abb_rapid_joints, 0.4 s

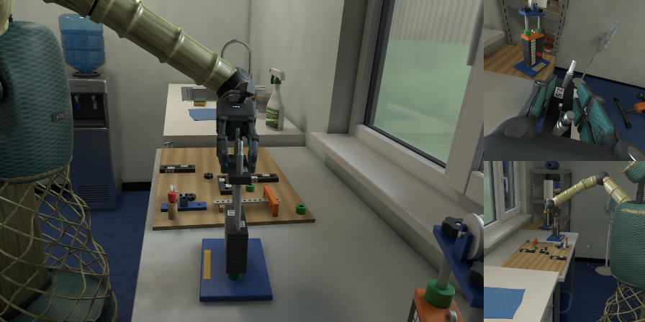R joints 128 20 33 89 75 89 126, 901 -345 259, 30 -84 -45, -94 -34 -1, 40. Torso joints 620. Base. Camera 1065 -972 494, -23 91 -35, 97 26 4
MoveAbsJ [128.5,20.3,33.5,88.8,75.4,89.2,125.6], vmax, fine, tool0;
g_MoveTo 39.7;
Set_torso [619.9];
Set_base [0.0,0.0,0.0];

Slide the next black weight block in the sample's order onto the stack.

MoveAbsJ [123.3,19.7,32.4,89.2,73.1,87.7,131.0], vmax, fine, tool0;
g_MoveTo 27.8;
